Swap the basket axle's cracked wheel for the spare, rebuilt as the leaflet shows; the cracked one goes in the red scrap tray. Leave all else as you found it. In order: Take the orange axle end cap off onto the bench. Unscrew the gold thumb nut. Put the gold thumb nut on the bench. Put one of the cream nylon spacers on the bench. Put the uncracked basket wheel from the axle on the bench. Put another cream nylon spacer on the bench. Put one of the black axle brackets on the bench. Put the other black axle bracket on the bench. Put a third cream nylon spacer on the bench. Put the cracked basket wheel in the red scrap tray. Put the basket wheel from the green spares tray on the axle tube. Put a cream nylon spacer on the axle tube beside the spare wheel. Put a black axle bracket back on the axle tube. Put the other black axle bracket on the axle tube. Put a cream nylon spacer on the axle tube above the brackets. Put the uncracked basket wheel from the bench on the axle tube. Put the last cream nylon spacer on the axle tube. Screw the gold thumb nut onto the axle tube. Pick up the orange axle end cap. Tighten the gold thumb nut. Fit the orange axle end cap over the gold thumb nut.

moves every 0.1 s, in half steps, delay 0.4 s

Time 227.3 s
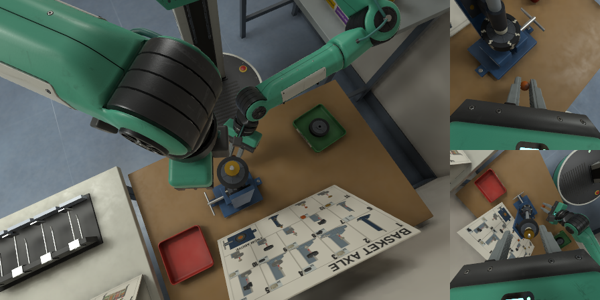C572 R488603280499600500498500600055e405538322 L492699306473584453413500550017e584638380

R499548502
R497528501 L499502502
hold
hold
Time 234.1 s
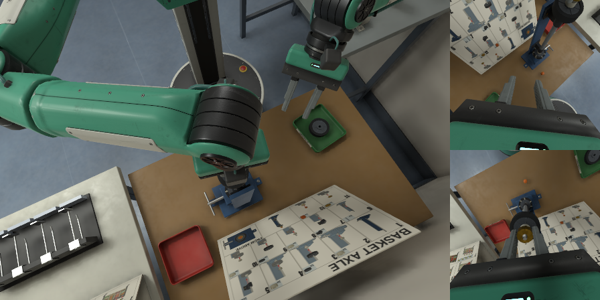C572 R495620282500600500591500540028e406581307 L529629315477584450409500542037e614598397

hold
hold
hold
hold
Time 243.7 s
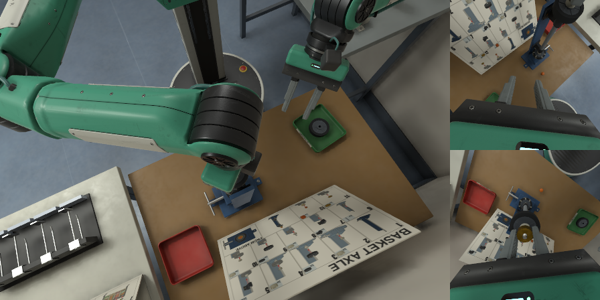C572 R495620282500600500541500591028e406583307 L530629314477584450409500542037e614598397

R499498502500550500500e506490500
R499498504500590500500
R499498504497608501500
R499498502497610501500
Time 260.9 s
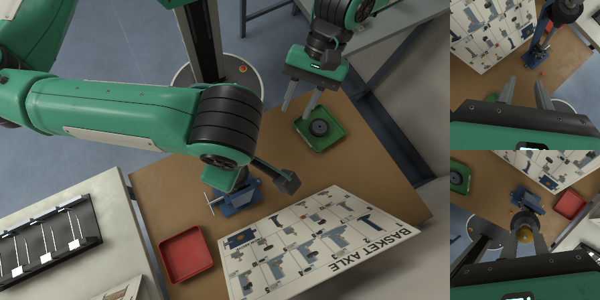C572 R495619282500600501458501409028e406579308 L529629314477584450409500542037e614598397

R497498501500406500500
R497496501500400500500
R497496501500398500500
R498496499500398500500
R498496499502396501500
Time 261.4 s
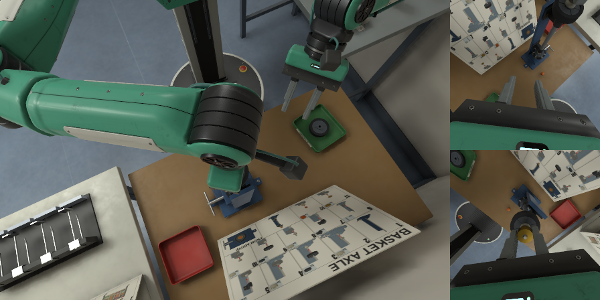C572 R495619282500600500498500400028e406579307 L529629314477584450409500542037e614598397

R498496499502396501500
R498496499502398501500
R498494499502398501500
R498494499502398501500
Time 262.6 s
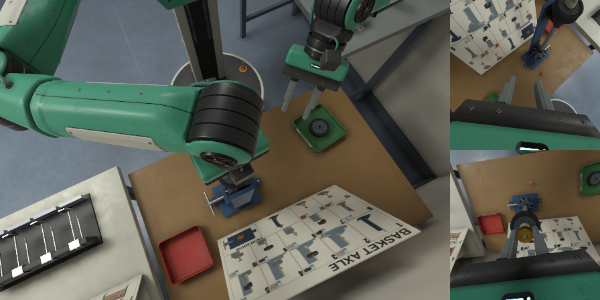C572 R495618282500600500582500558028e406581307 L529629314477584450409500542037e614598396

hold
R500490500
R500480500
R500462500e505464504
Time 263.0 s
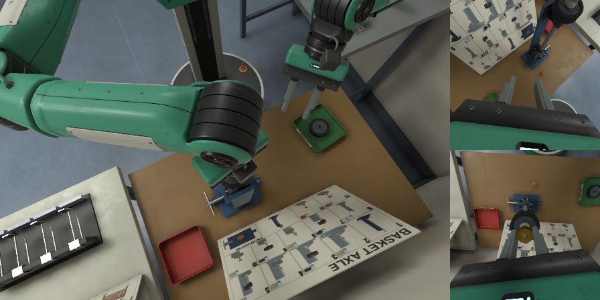C572 R495618282500600500579500561028e406581307 L529629314477584450409500542037e614598396

R500444500e506444506
R485434505498508499500e493448508
R458436517500518500500e464448512
R428458529500528500500e433456516 L484494498
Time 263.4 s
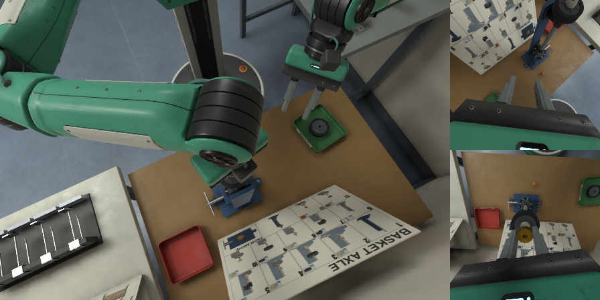C572 R495615282500600500579500561028e407578308 L529629314477584450409500542037e614598396

R409484540500536500500e411480517 L461486490
R400506543500538500500e404502519 L436480477
R400514541500540500500 L417476464
R412524537502540501500 L411476453
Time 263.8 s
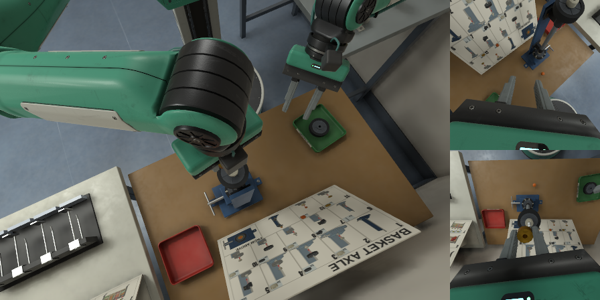C572 R487603284500600499586501551028e398567310 L529628314477584450409500542037e613598396

R429536532502540501500 L414478444
R449556524500540500500 L424486432500500500500
R469574516500540500500 L437492422
R483588511500538500500 L450496420
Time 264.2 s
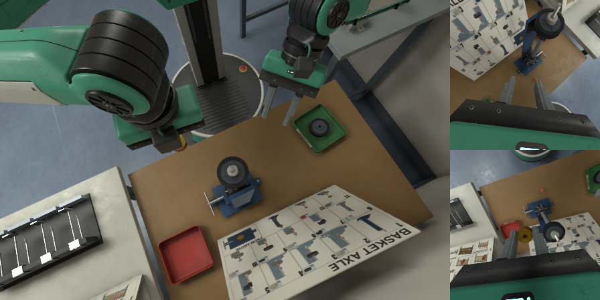C572 R467606292500600499597500525028e378568315 L513624306477584451409500542037e602595381

R492594505500538500500e485536501 L461500426
R494594506500540500500e489532500 L472500441
R494594506498540499500e492544499 L480498455
R493596508498538499500e492556499 L489498473
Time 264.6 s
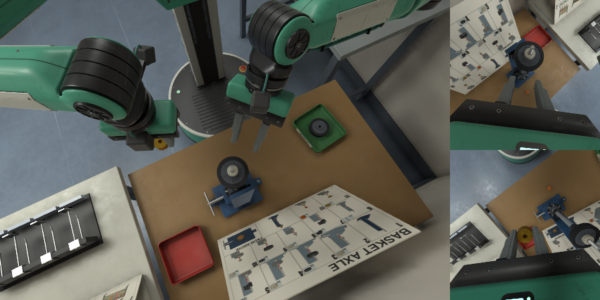C572 R459621296500600500600500496028e368576317 L499622290477584451409500542037e587594367

R494596506498538499500
R494596506500540500500
R495596507500540500500
R494594506498538499500
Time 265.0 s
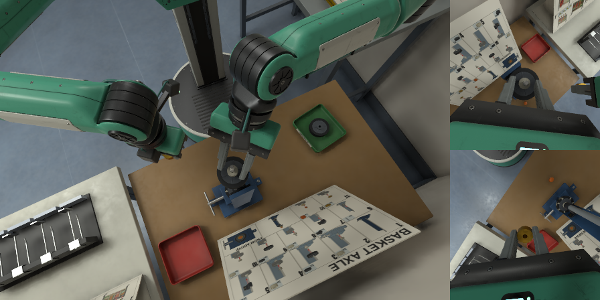C572 R457642296500600500594500467028e366585318 L494623279477584451409500542037e578593361

R492596506498538499500
R492596506498540499500
R494598506500540500500e511544500
R496602505500532500500e516540497
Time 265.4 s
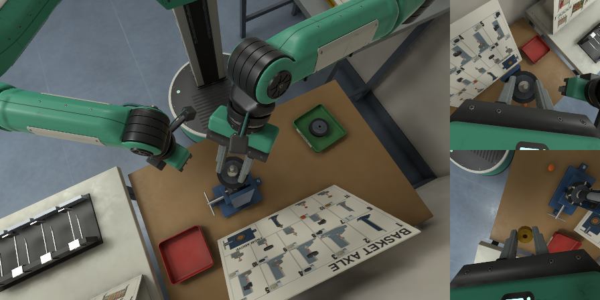C572 R456661297500600501583501444028e366592318 L494623279477584451409500542037e578593361

R499604504498520499500e520548499
R499598504497512501500e517546500
R497582503
R499558502
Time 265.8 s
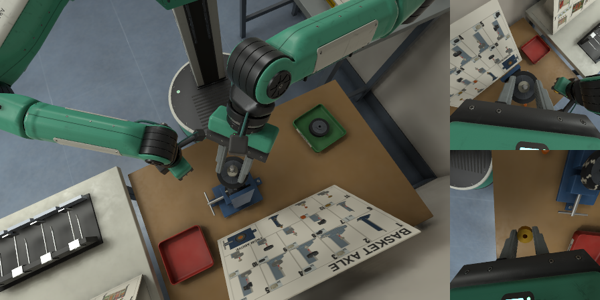C572 R454685298500600501561501421028e367604318 L494623279477584451409500542037e578593361

R501534503
R501514503
R501502503
hold
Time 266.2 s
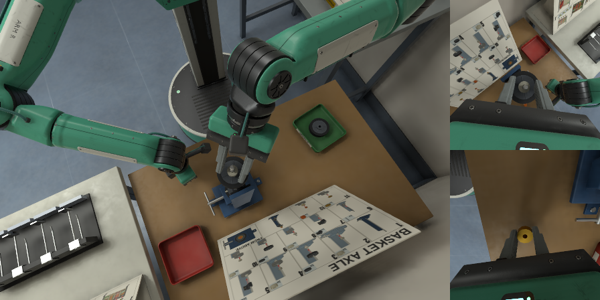C572 R454702298499600500557501418028e370611318 L494623279477584451409500542037e578593361

hold
hold
hold
hold
L503496503
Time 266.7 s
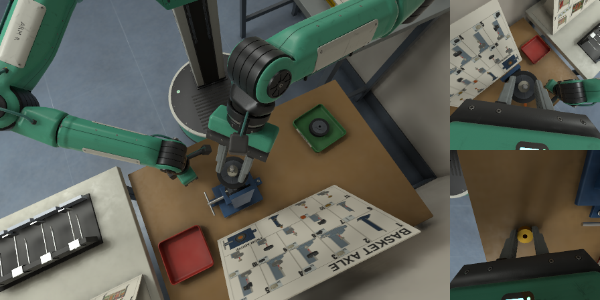C572 R454705298500600500557500418028e370613318 L494623279477584451409500542037e578593361

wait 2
R501500503500500500517
R501498503 L501500503
R501496503 L501502503500500500474
R501492503
hold
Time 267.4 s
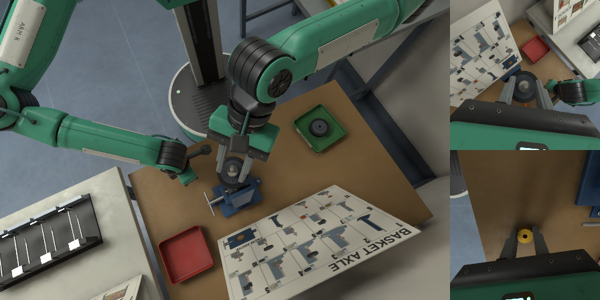C572 R454705298500600500557500418028e370613318 L494623279477584451409500542037e578593361

hold
R502494501 L503496503
R502472501 L503480503
R501444503 L503460503
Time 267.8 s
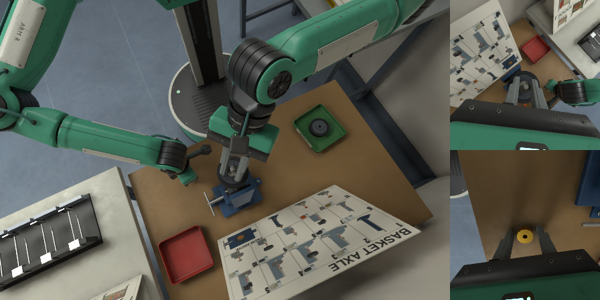C572 R454705298500600500557500418045e370613318 L494623279477584451409500542021e578593361

R505416504499506496500 L502432505
R509402503499516491534 L503418510
R516408502500526487500 L509420533500502500500
R521426501499532485500 L518442562
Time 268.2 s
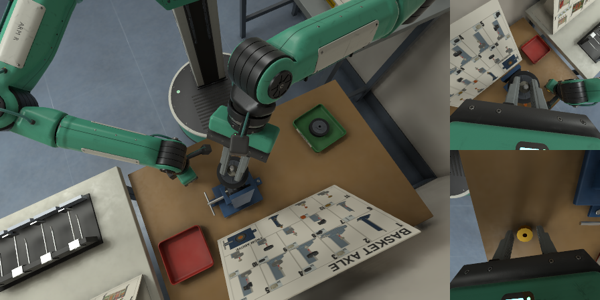C572 R454701298500600500557500418045e369610318 L494621279477584451409500542021e578591361

R523436502499534485500 L529476585500502500500
R523438502499534485500e485480505 L533512597500502500500e565508545
R523438502500534483500e488480504 L531544596500504500500
R521438501498536482500 L527566584502504501500
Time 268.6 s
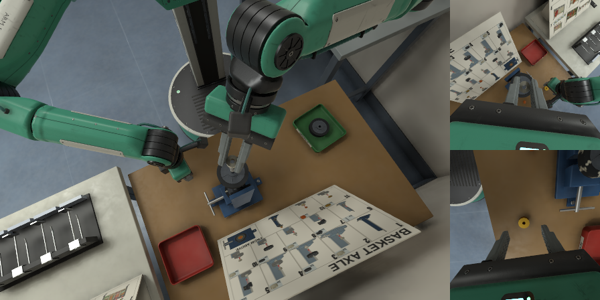C572 R456683298507600500545496411079e364604320 L495605283477584451410500543020e581584363

R521438501498536482500 L518590557
R521438501498534482500 L511604536502502501500
R521438501500534483500 L506610519500504500500
R520436503500536483500 L503610510
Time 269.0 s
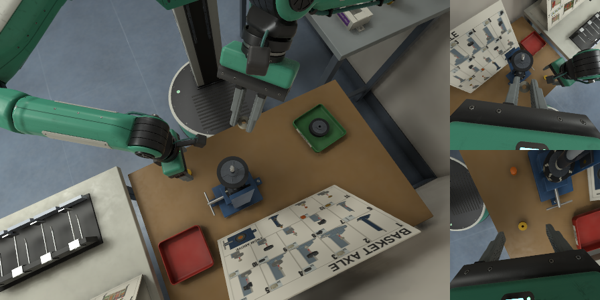C572 R461670298518598496520492402079e360600321 L501609302476583450410501544020e594588372

R520436503498534482500 L502610507500502500500
R520436503498534482500 L502612507500502500500e503558516
R518438502497534484500 L504610508500502500500
R518438502497536484500 L504610508500502500500
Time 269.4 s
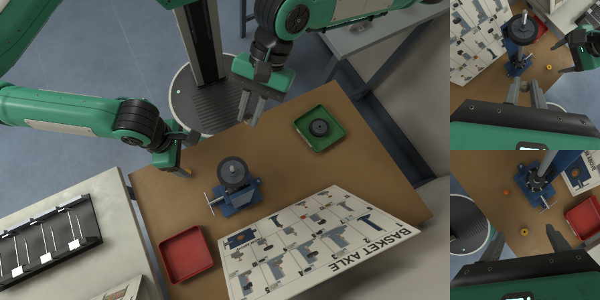C572 R465657298529595489493491401079e357598323 L503631309475584452411500546020e598601377

R519438500498536482500e503482497 L502610507
R521438501500534483500 L502608507500502500500
R529438496500534483500 L502608507e493554519
R542442483497532484500 L502610505497502501500e491550518
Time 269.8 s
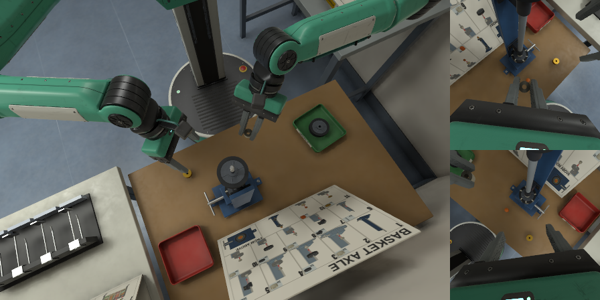C572 R469643298536591480467492406079e356595323 L503655310474584452412500548020e598614381

R562458463498524489500 L502610505
R577478445500514494500 L503608503
R579492439499506496500 L502590501500500500500
R566498445 L499570502
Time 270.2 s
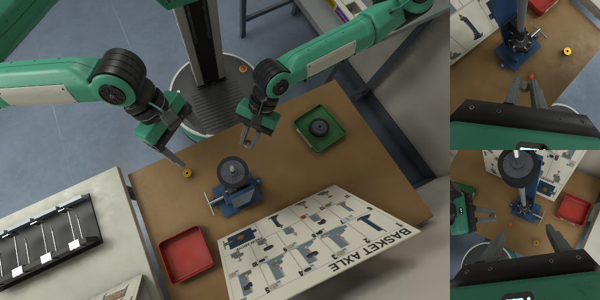C572 R474630297541586470443498418079e360591321 L503679311474584453413500549020e597626384

R549500458 L499544504
R535500472 L499526504
R520500486
hold
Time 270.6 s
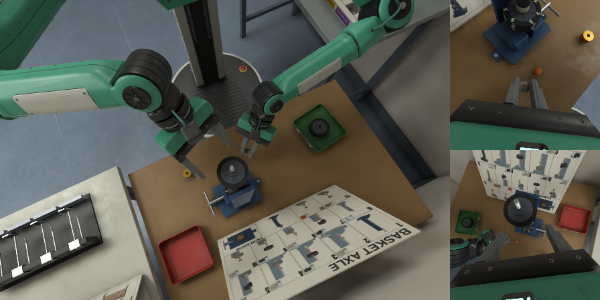C572 R490626286542584466436501423079e376591313 L504701311473584453413500549020e593637388

R499498502500500500500 L501502503
R499498502
L501502503500500500516
R502498505
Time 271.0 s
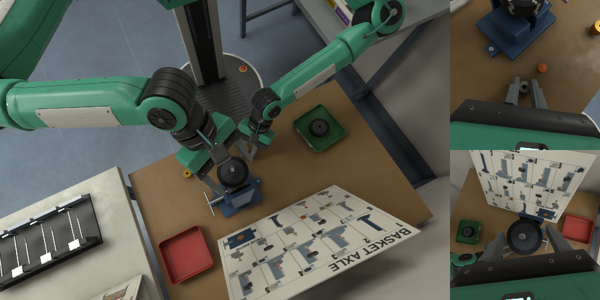C572 R496627280542584465436500423079e381592311 L504705311473584452413500550020e592638388

R502496505 L499498502
R501496504500498500475
hold
L499498502
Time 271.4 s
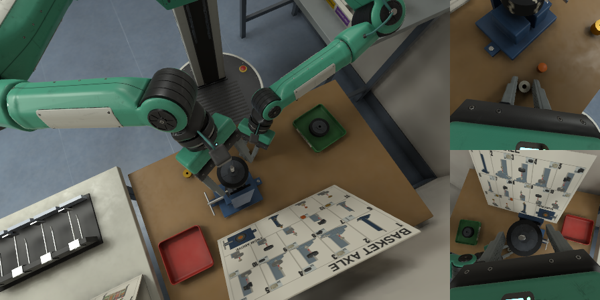C572 R496627280542584465436501423079e381592311 L504706311473584452413500549036e593638388

hold
R501490503 L500484500
R501478503e505484498 L499460502e508476490
R501458503 L501432503e514462486
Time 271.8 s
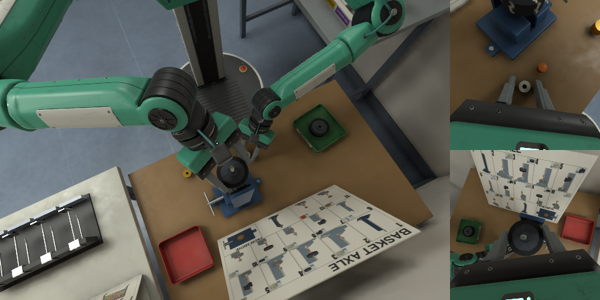C572 R496626281542584466436501423065e381592311 L504706311473584453413500550036e592639388

R499438504 L502408501e516452485
R499426504 L501394496500498500500e515448482
R499422502 L502392494
R485426501 L505392493502496501500
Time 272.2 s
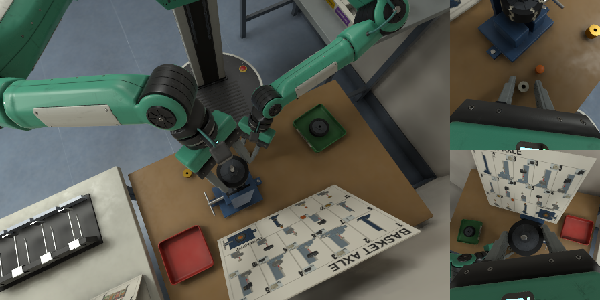C572 R496622280542584466436501423065e381589311 L504698311473584452413500549036e594634387

R456434503499498502500 L505392493
R427456503500494500500 L503390492500496500500e504440478
R407490505500492500500 L501390492
R399520502500492500500 L501390490501496498500
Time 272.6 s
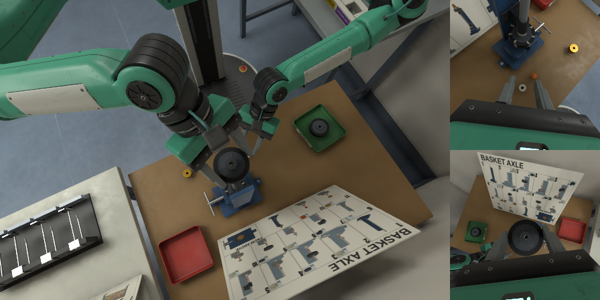C572 R495607280542584466436500423065e382582311 L505676310474584452412500548036e597623384

R404542502500492500500 L504392489501496498500
R416560502502492501500 L500396481500496500500
R433576504502492501500 L493404468500496500500
R448590503500492500500e449534537 L481422446
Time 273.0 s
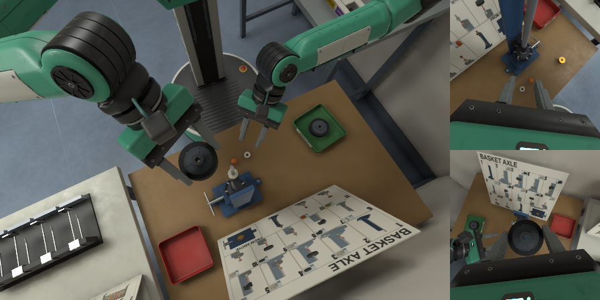C572 R477603281544584467440500420065e365583318 L505652308475584452411500545036e599611380

R460598500500492500500e461534531 L468450425500498500500
R467600503499494502500e470532525 L462476416
R469602504499494502500 L462494423e443490458
R471600504500494500500 L469498438
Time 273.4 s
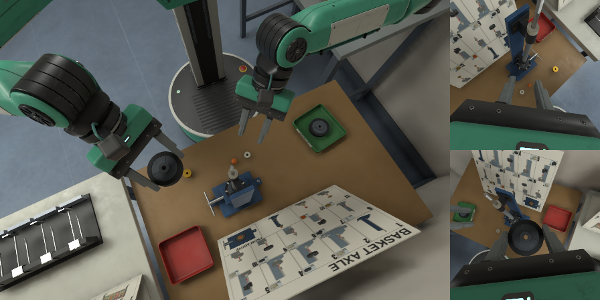C572 R462619280546584470445500416065e350590327 L504633300477584451410500543036e594600373

R471598504500494500500 L476498453
R469600504500494500500 L487500472
R470598502500492500500 L496500488
R469600504500492500500
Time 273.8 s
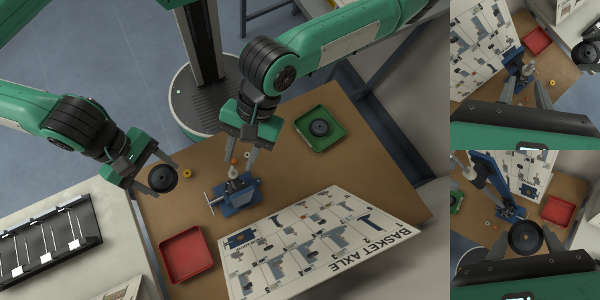C572 R455641280547584473449500414065e344597333 L496630283477584452409500543036e582597364

R471600504500494500500
R471600504500494500500
R473600503499494502500
R478602503
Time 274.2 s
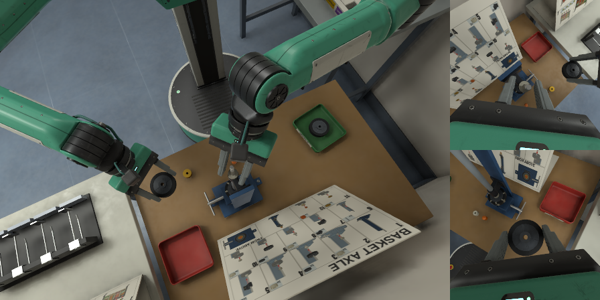C572 R449661280548584475453501412065e341602336 L494630279477584451409500542036e579597362

R486602503500496500500e516530491
R492592504
R497572501
R501550504
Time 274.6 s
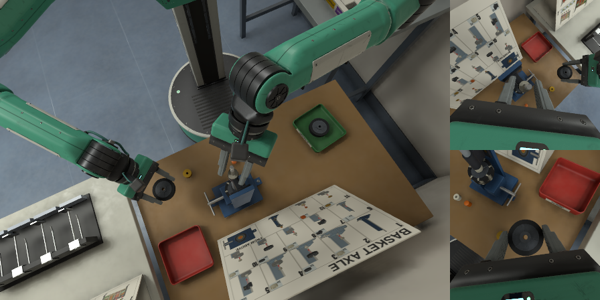C572 R443686280549584477457500410065e340610339 L494630279477584451409500542036e579597362

R501530503
R501514503
R501506503
hold
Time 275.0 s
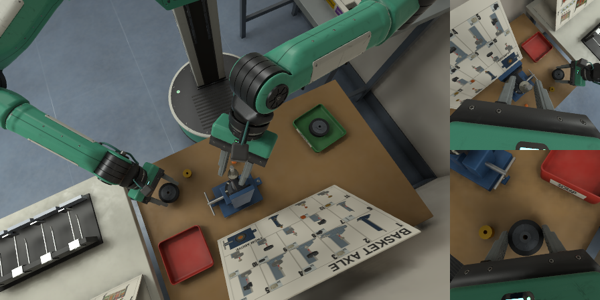C572 R442702280549584478458501409065e343615338 L494630279477584451409500542036e579597362

hold
hold
R501502503499500502514
R501496503 L499500502499500502474
hold
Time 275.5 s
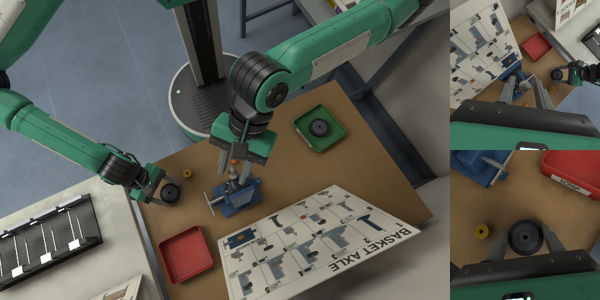C572 R442703280550584477458500409065e343616338 L494630279477584451409500542036e579597362

hold
hold
R499492502 L503496503
R502470501 L503484503
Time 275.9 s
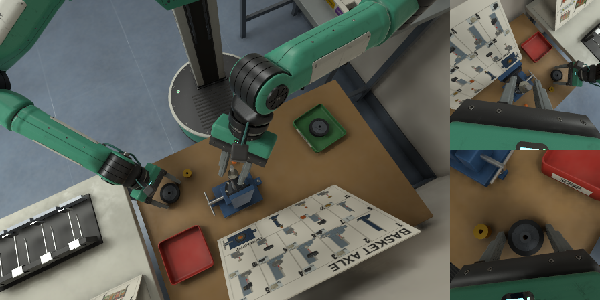C572 R442704280549584477458500409079e343616338 L494631279477584451409500542021e579598362

R504442501 L502464505
R512416508500504500500 L502440505
R522398516500508500460 L502424505
R539396527500514500500e498470493 L502412505
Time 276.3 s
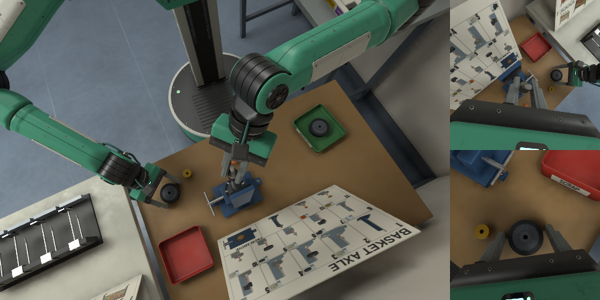C572 R442701280549584477458500409079e343615338 L494630279477584451409500542020e579597362

R552402533498518499500 L506414508
R561408537498520499500 L522426527
R563410538500522500500 L543444547498502499500
R562408539500522500500 L561476567
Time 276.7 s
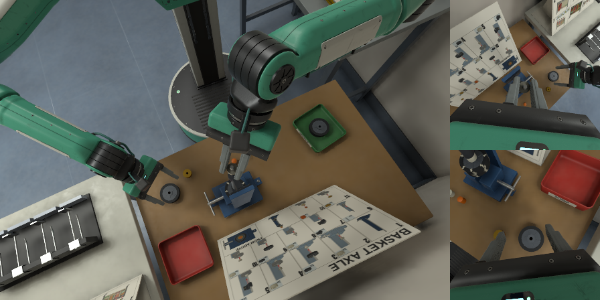C572 R446682283548584475453500412055e340609339 L494615279477584451409500542020e578590361

R562408539500520500500 L570510578500504500500
R562408539500520500500e549482454 L567542575502504501500
R561410537500522500500 L558566563
R566414528500520500500 L543588547502502501500
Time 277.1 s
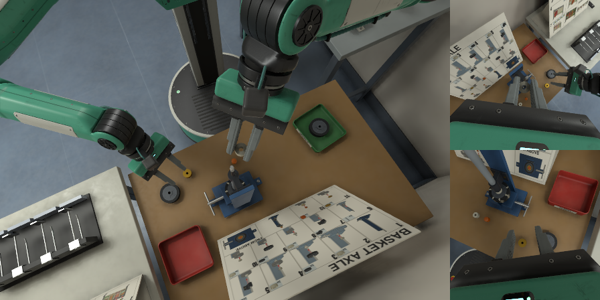C572 R459662291544584467440500420039e345607333 L502604288477583450410501543020e586584367

R574422512500518500500 L527602531502504501500
R580442478500514500500 L517608519e521556529
R580466450500508500500 L510610512500502500500e515554524
R572486436 L507610511e511556523
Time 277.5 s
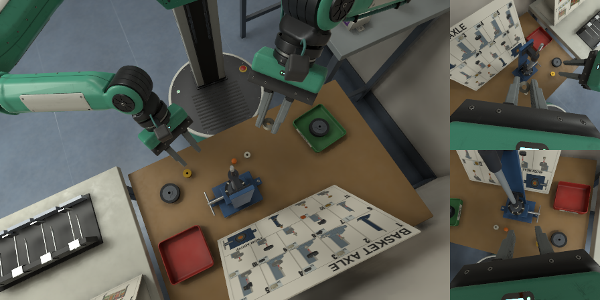C572 R472644298538584461429500430039e358603323 L513616301475584451411500545020e600594378

R558496438 L507610511500502500500
R544500450 L507608511
R531500462498500499500 L507610511500502500500
R516500480 L507610509498502499500
